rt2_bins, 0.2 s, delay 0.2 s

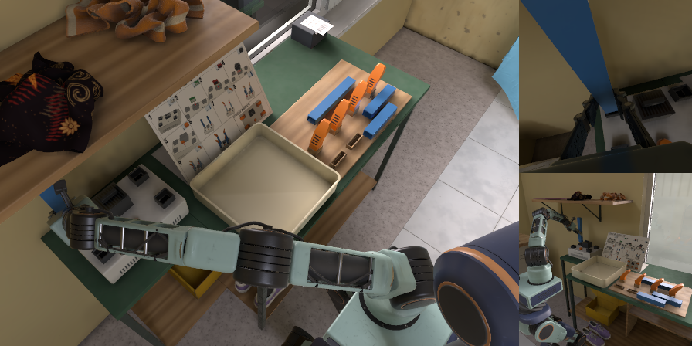R 764 382 223, 76 1 -65, 1 -100 0, 35. Base. Camera 96 402 1095, 36 -41 -84, -75 -66 0

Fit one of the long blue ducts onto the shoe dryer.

0 128 128 121 129 127 125 211 128 128 128
